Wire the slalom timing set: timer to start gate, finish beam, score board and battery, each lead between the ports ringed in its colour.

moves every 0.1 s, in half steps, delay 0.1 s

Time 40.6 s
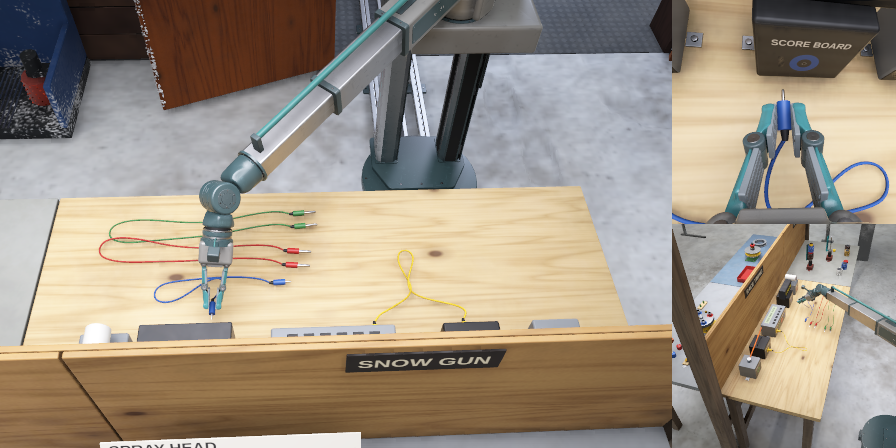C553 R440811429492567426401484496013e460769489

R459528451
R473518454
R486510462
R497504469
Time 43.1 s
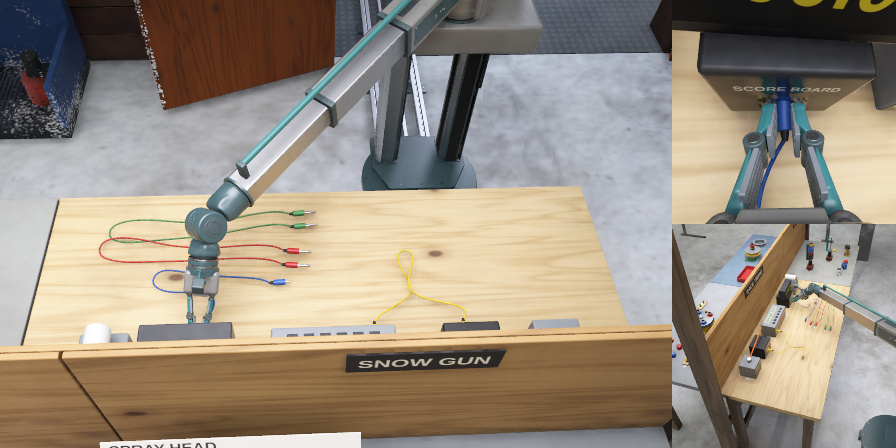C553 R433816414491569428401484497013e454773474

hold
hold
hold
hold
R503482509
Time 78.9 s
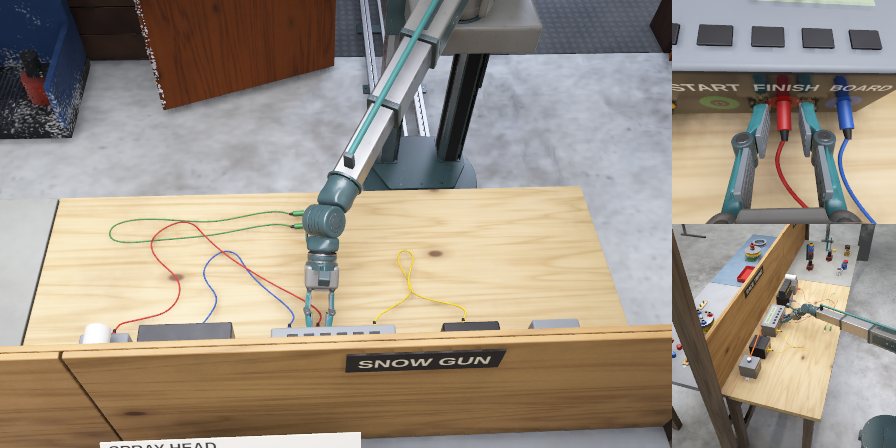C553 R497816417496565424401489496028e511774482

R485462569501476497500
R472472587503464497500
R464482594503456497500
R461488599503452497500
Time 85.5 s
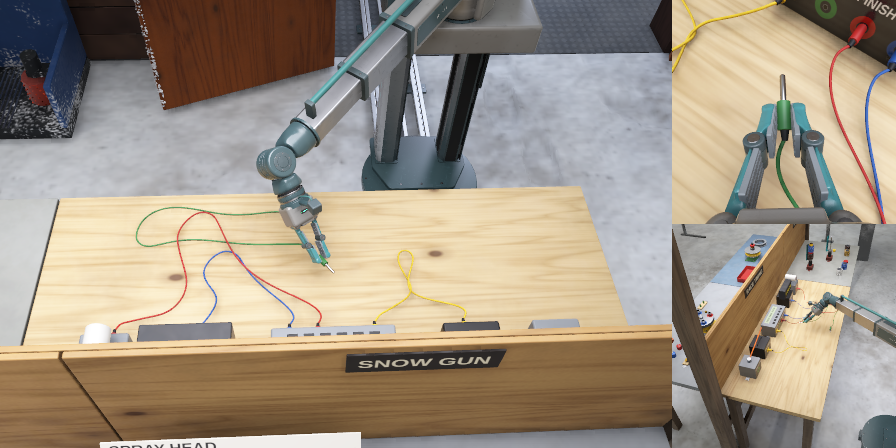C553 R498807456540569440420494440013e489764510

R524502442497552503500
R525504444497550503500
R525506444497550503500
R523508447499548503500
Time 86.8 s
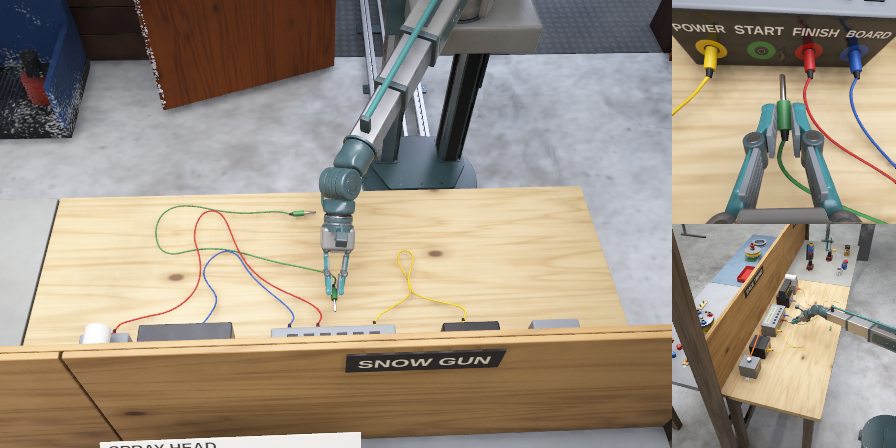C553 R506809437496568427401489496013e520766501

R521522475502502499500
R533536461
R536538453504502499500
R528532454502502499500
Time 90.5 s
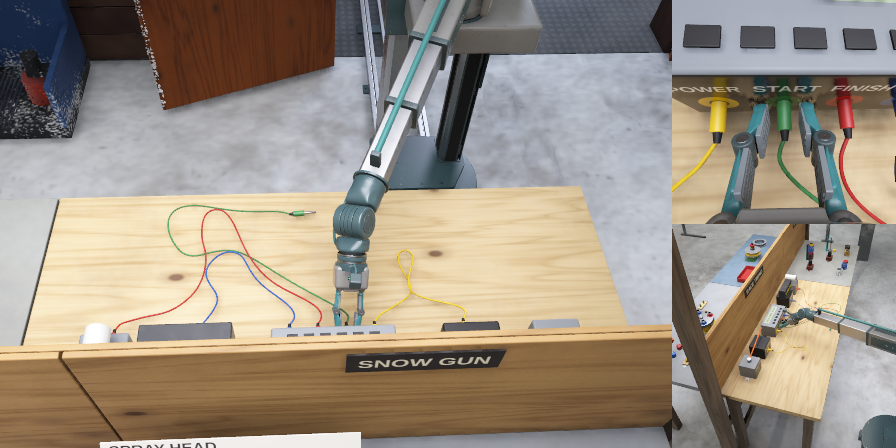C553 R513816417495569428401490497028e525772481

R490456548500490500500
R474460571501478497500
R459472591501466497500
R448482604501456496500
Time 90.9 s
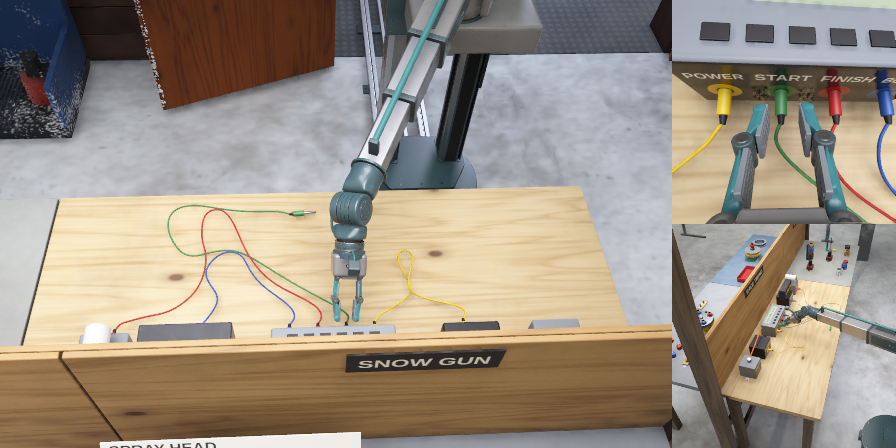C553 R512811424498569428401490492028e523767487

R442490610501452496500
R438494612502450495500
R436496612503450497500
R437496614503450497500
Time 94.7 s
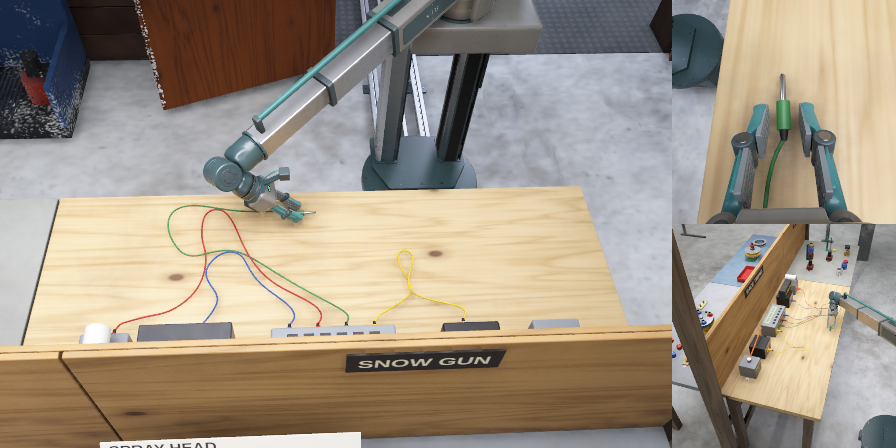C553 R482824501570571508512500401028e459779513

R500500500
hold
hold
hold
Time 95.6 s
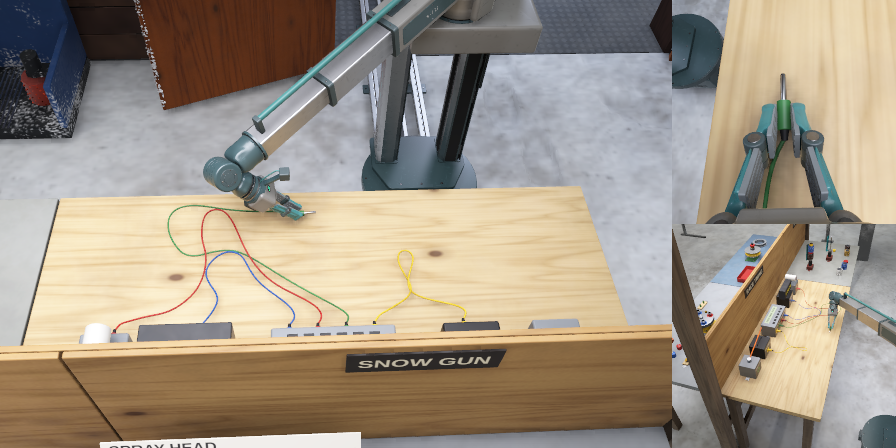C553 R482824501570571508512500401013e459778513

R543452478471512502500
R559468470462518501500
R567478467458522502500
R571482466456524501500
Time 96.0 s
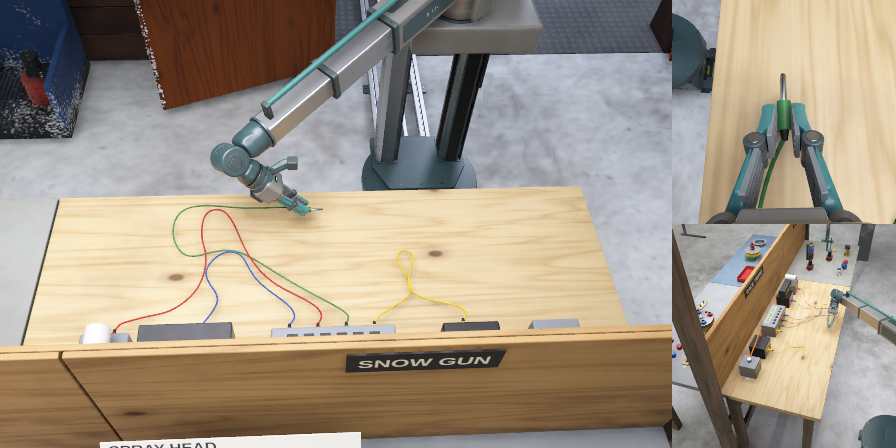C553 R487816498569572495507487401013e465771518

R571484466456526501500
R573484465458526500500
R574486465460528500500
R578486463461530497500
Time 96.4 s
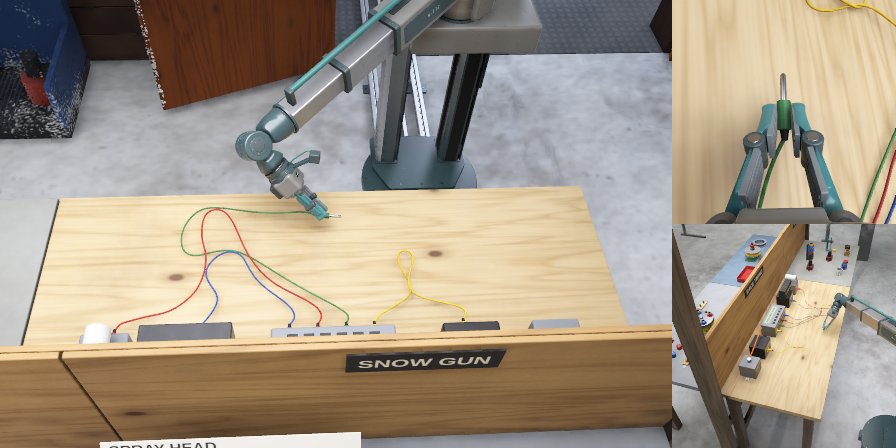C553 R499813493566568469493464407013e479770528

R580486463460532495500
R581484460462534495500
R585486459464534494500
R591486457468536493500
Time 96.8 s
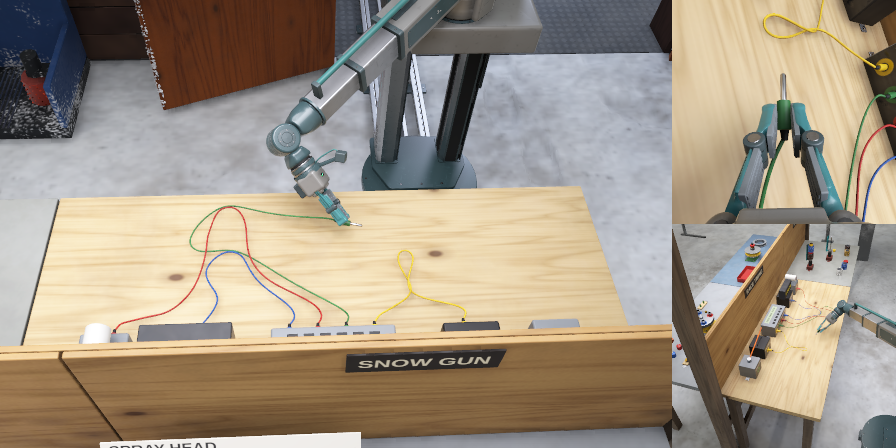C553 R512811486560557444477445420013e494773536

R593486458469538490500
R599486456473540489500
R603486455474540486500
R608486452477542485500
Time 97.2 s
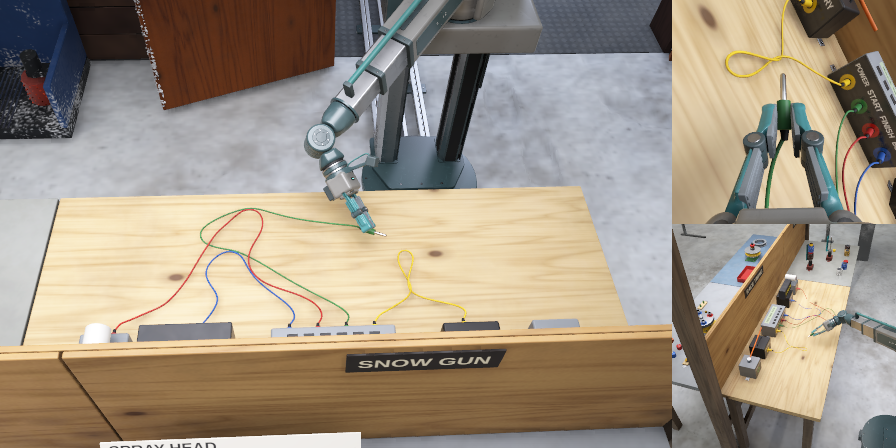C553 R527809479548542423459433438013e514777542

R614488450481542483500
R619488447487544481500
R625492445491544482500
R626492444497544480500
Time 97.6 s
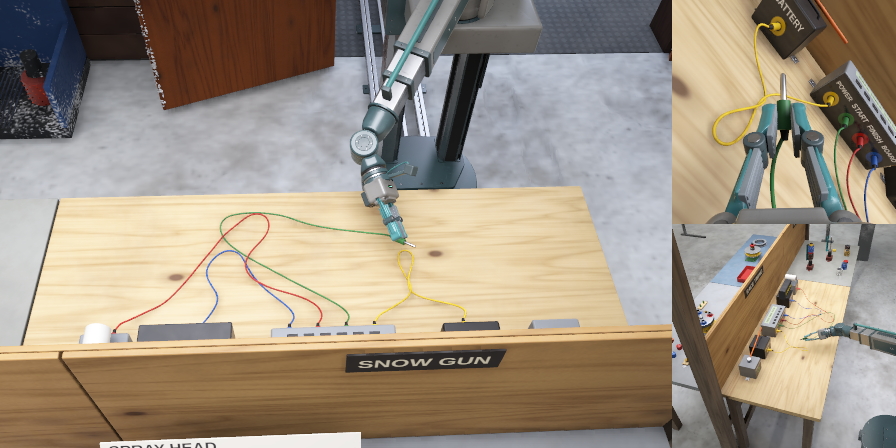C553 R543807472533530411443431455013e539781543

R629496445501542478500
R632498446506540476500
R628500448511538477500
R604502458512530481500
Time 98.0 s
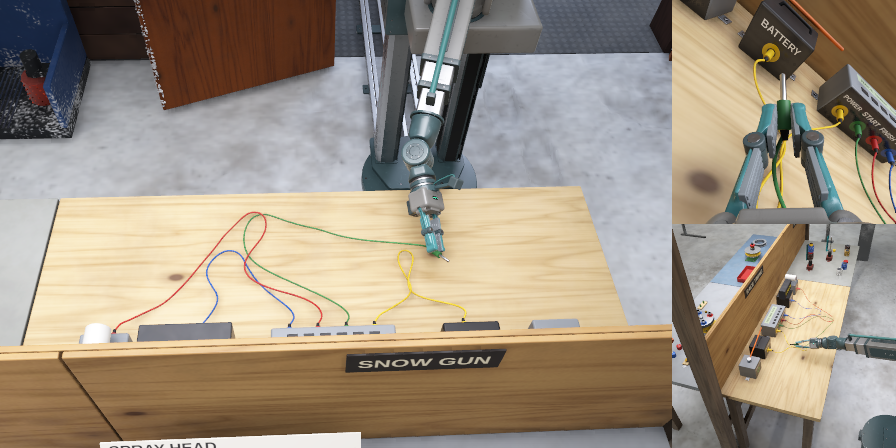C553 R566805462511526404424439475013e565781539

R575502471510520486500
R550500480509514488500
R541498483505512492500
R541500483508510493500
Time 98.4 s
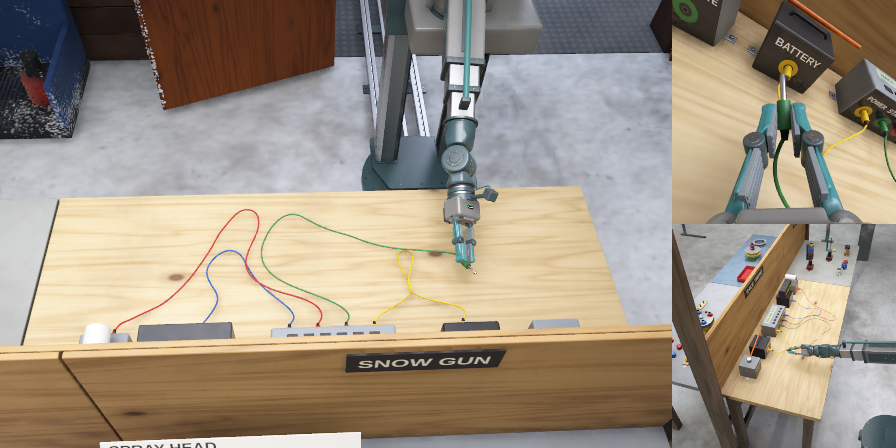C553 R580806456500532405416448483013e582779533

R543502483508510493500
R557504475514514486500
R581506466521520482500
R600506460528524477500
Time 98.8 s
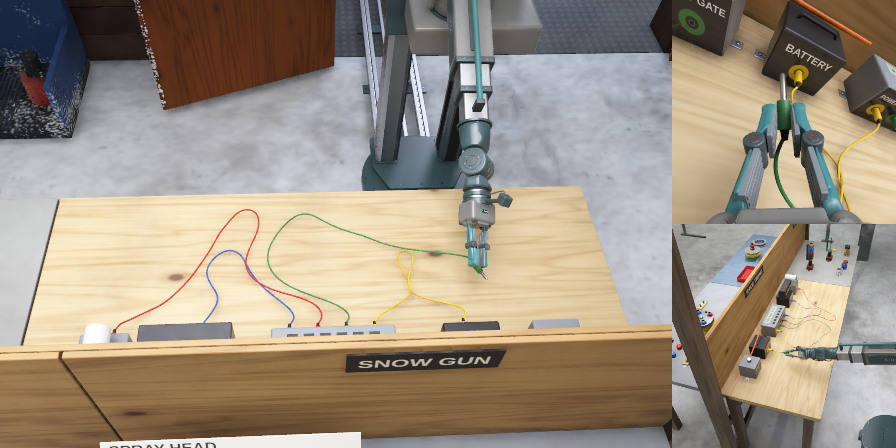C553 R586806453496535406413452486013e591777529

R608508457532524476500
R604508458534522475500
R598510460535518474500
R584508468532514478500
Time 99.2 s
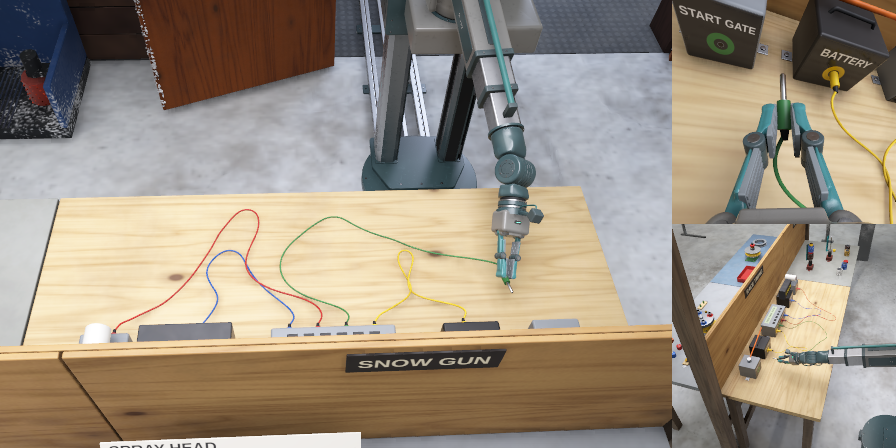C553 R604807446488552415406467493013e607771518

R565506474526510482500
R541504485517506489500
R521502493509504495500
hold
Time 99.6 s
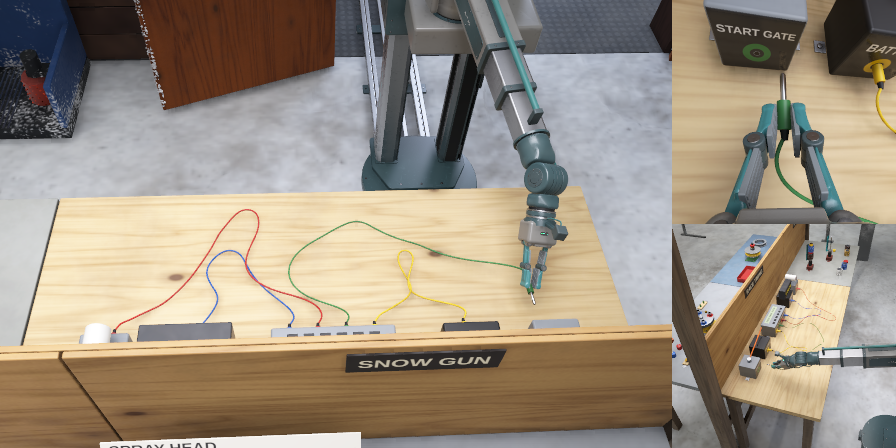C553 R616808441489566425403478495013e617766508

hold
hold
hold
R509512488
R517526477502502499500
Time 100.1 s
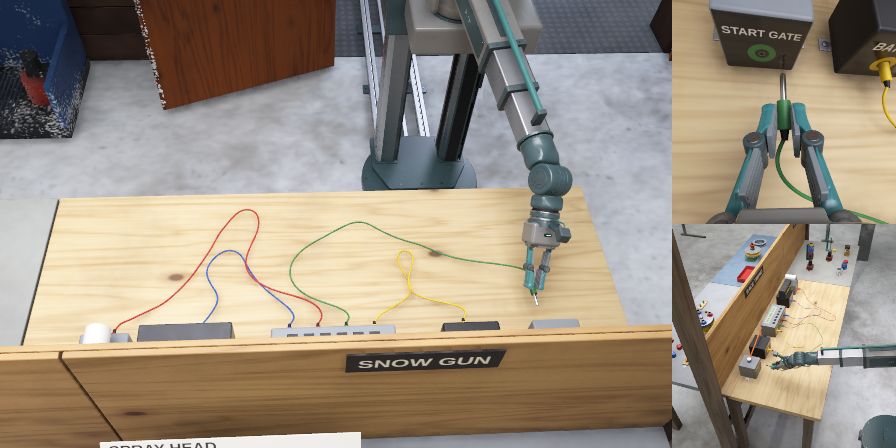C553 R617808441489567427402479496013e618765507

R527540463504502501500
R531544457506502500500
R525536457
R516522462
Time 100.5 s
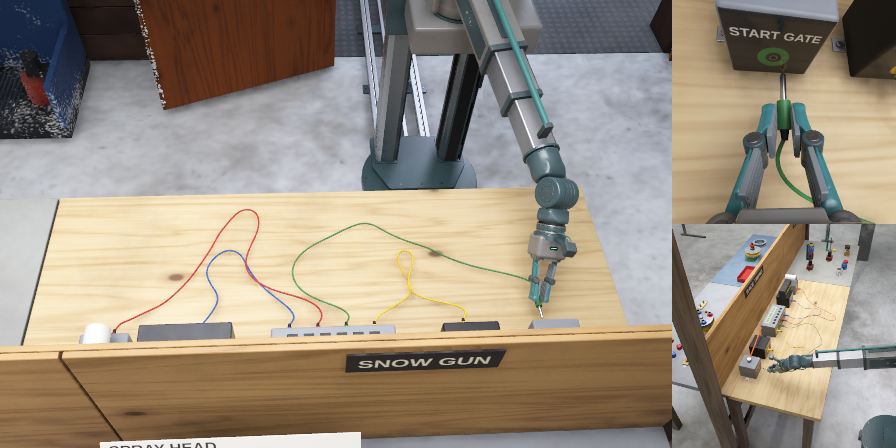C553 R621814435488569428402479496013e622769501

R508510469
R504502475
R502500476
R501500474
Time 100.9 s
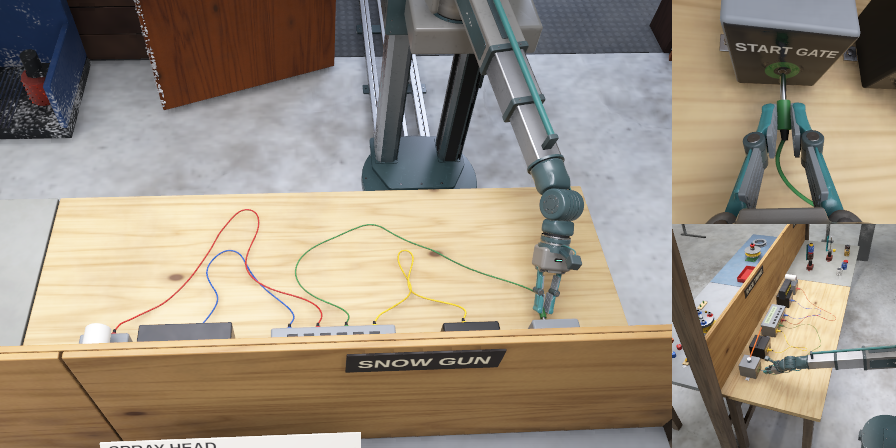C553 R622816430488569429402479496013e624772495

R502500470
R501500468
R503500467
R502500465500500500500
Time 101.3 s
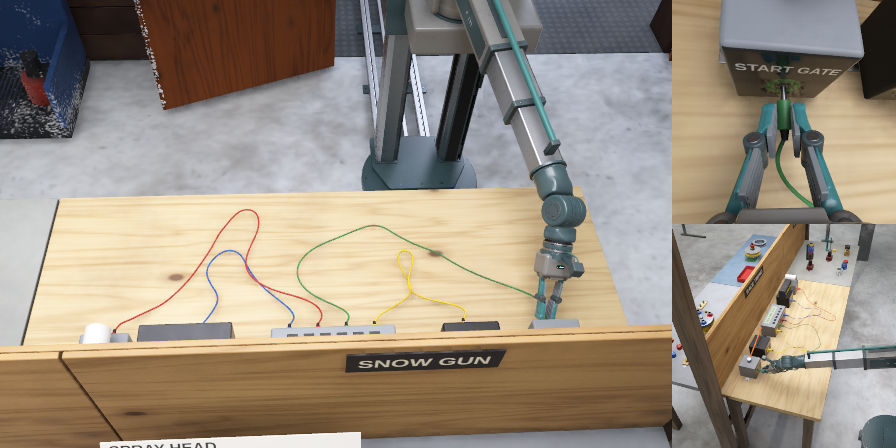C553 R623816426488569429402479496013e624772490

R502500463
R502500459
R501500468
R501500478
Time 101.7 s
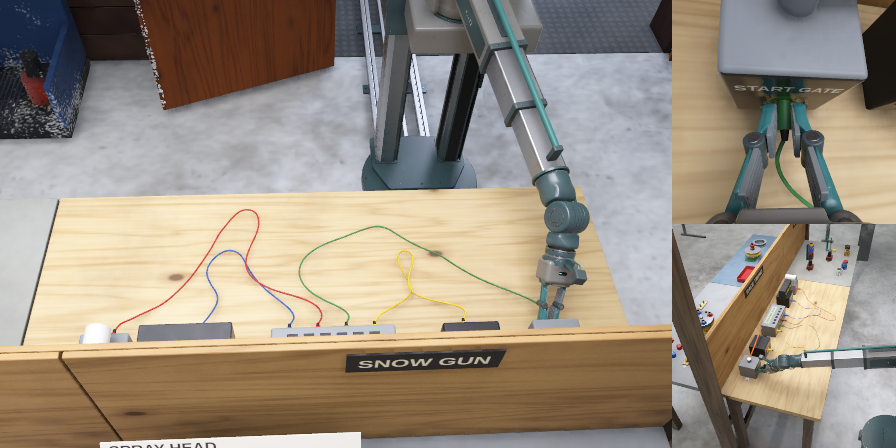C553 R623816422488571430402479496013e625771486

R502500487
R501500496
R499500498
hold
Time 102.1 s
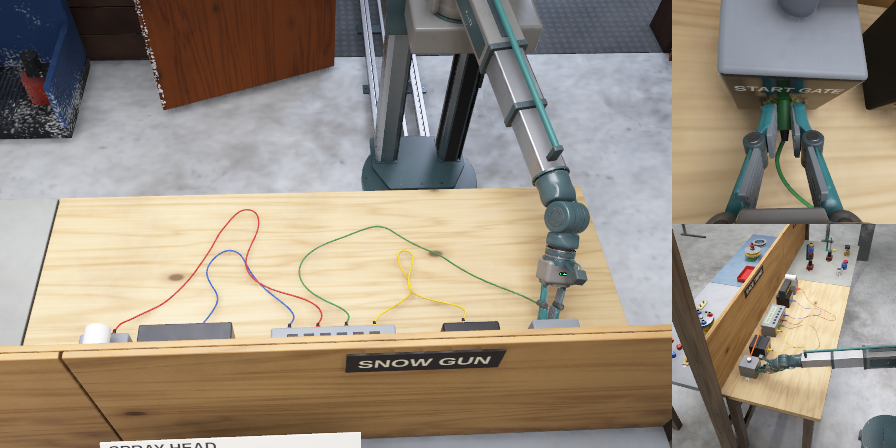C553 R623816422488571430402479496013e625771486

hold
R500500500
R499500503
hold
hold
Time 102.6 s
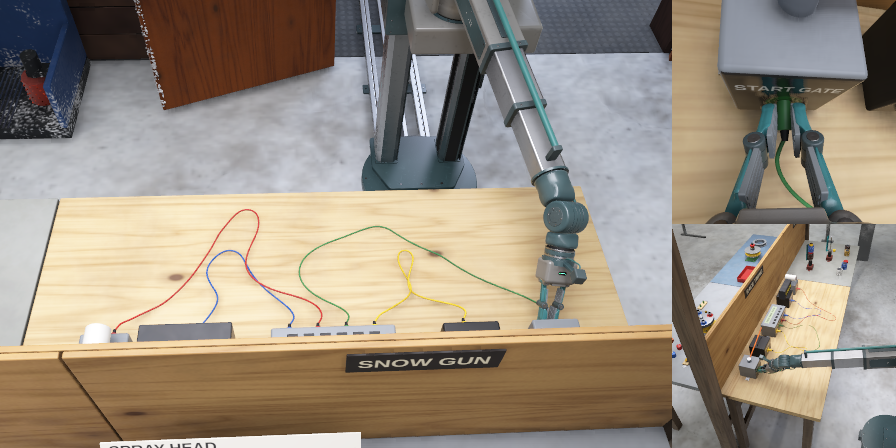C553 R623816422488569429402480496013e624772486

hold
R501500502
R500500500500500500516
hold
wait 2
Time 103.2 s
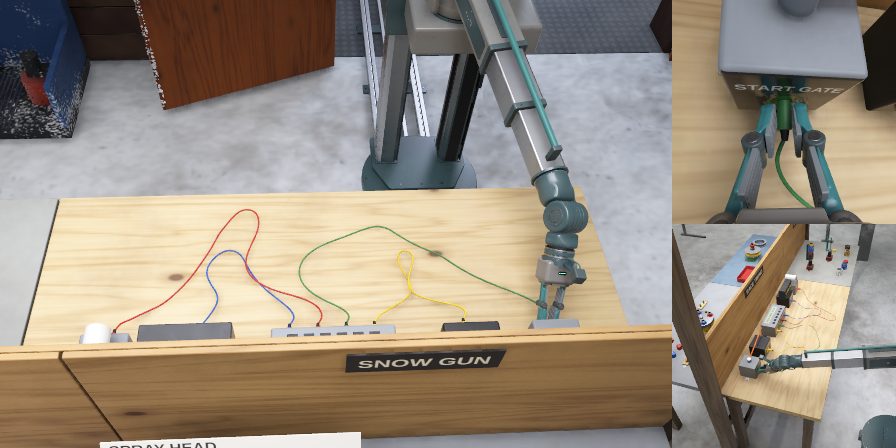C553 R623816422488569429402479496019e624772487

hold
hold
R503484508
R505468519
R507450536
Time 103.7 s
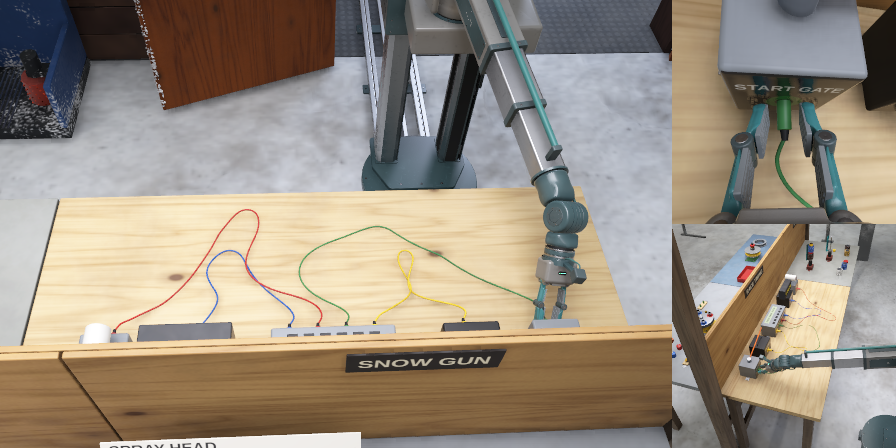C553 R623816422488569429402479496029e624771487

R507442549501500497500
R504436564501500496500
R501432574499500492540
R498430584501500491540
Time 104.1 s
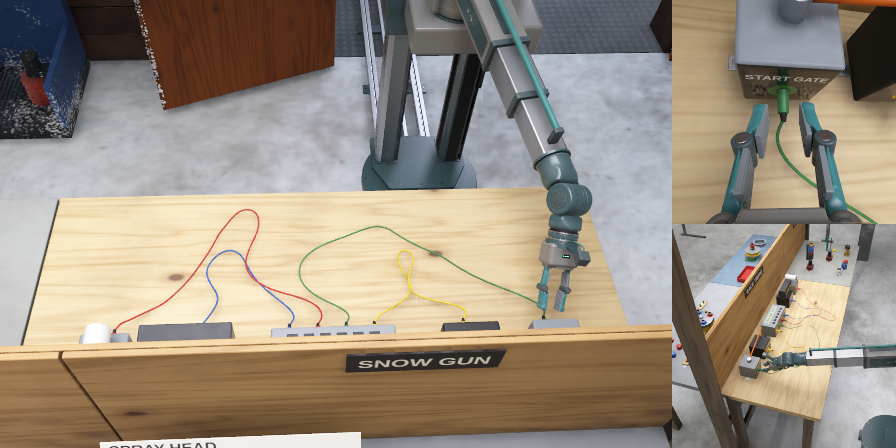C553 R624807429489570429402480496029e625763494

R496430584501500491540
R496432584501500491540
R498436582501500491540
R497444569499500492540
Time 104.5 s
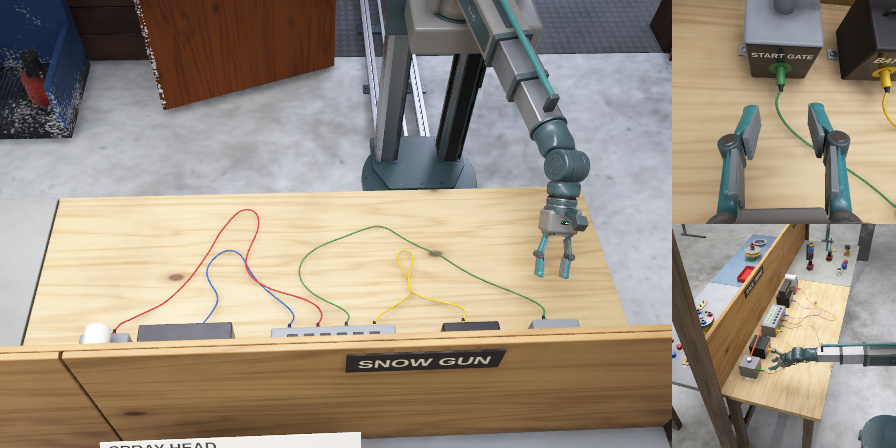C553 R623796443493570429401485496052e622753507

R498456554500500494531
R499472532
hold
hold
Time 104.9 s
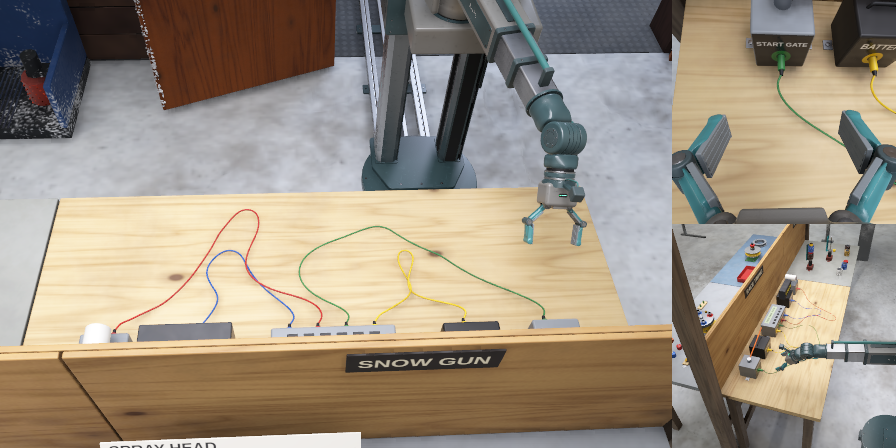C553 R623788452495570429401489496096e620746518

hold
hold
hold
hold
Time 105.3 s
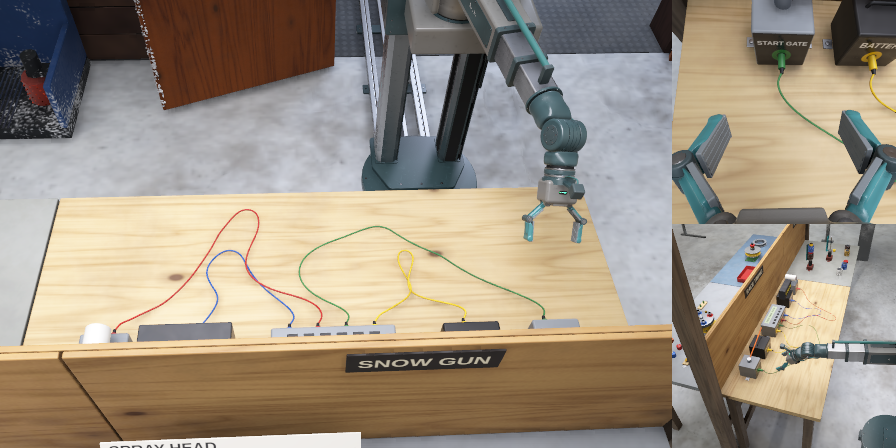C553 R623787454495571429401489496096e620746518

hold
hold
hold
hold
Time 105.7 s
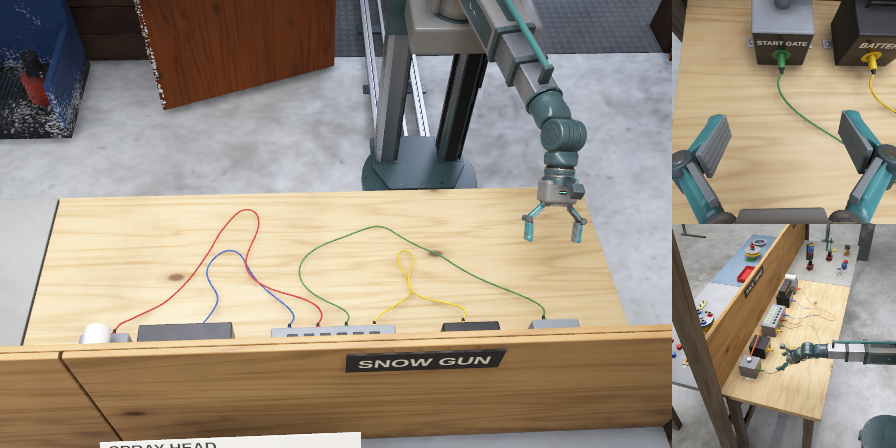C553 R623787454495570429401489496096e620746518

done
